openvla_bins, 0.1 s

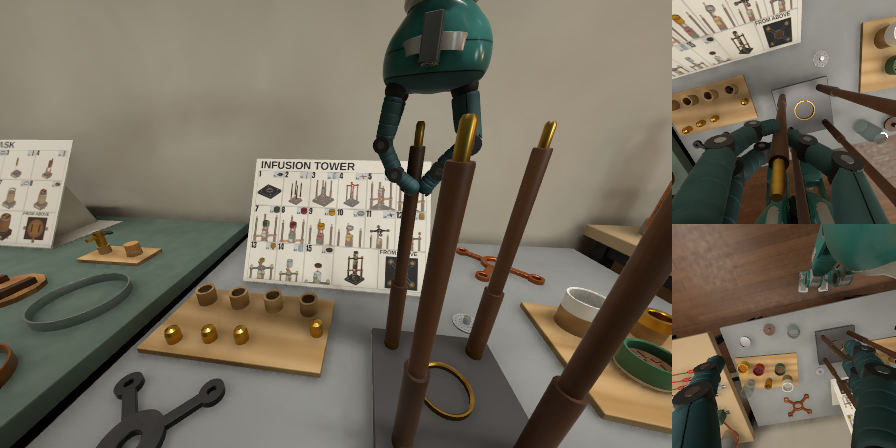R 329 -70 -69, 0 92 39, -96 -10 25, 126, tips 0 -75 146, 12 74 147, -12 74 147. L 90 -48 248, 1 92 39, 91 16 -39, 1, tips 0 10 144, 12 -13 146, -12 -3 143. Base. Head 15 23. Camera 1073, 0 -92 -39

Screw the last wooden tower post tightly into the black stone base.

128 128 128 128 128 128 255 128 128 128 128 128 128 128 128 128 127 128 128 127 166 145 0 128 128 128 128 128 128 128 128 128 128 128 128 128 128
